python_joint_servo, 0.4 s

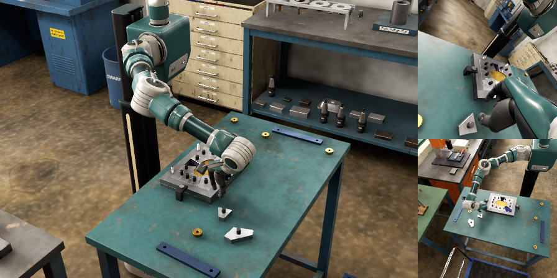R joints 96 51 -119 49 -51 107 31, 505 -415 82, 0 2 -100, -81 59 1, 14, tips 15 26 124, 15 68 126, 6 43 73, -10 40 65, -21 39 59. Torso joints 685. Base. Camera 1050 -1426 993, -42 74 -53, 88 48 -3
arm.servo_j([1.671, 0.887, -2.071, 0.861, -0.896, 1.860, 0.539])
arm.gripper.move(0.014)
arm.move_thumb(0.015, 0.026, 0.124)
arm.move_index(0.015, 0.068, 0.126)
arm.move_middle(0.006, 0.043, 0.073)
arm.move_ring(-0.010, 0.040, 0.065)
arm.move_little(-0.021, 0.039, 0.059)
torso.move(0.685)
base.move(0.000, 0.000, 0.000)

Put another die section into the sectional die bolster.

arm.servo_j([1.609, 0.695, -2.233, 0.525, -0.824, 1.915, 0.262])
arm.move_thumb(0.015, 0.025, 0.124)
arm.move_middle(0.007, 0.044, 0.074)
arm.move_little(-0.021, 0.039, 0.060)
torso.move(0.671)
